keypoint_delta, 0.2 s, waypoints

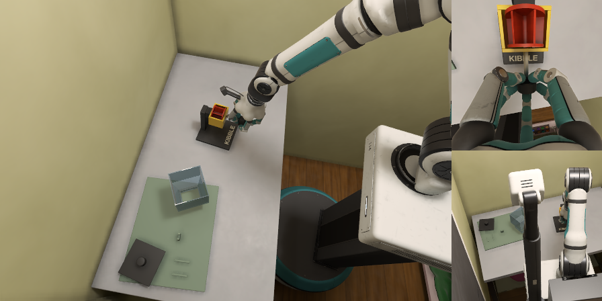R 105 731 499, -16 98 13, 95 12 30, 24, tips 0 -17 144, 17 -6 145, 15 20 146, -11 15 145, -23 -8 147. Base. Camera 1716, 6 89 46, 100 -6 0

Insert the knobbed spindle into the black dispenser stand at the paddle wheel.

R493499501514501505486498496t500506497i489506493m485485488r508490493l519510489
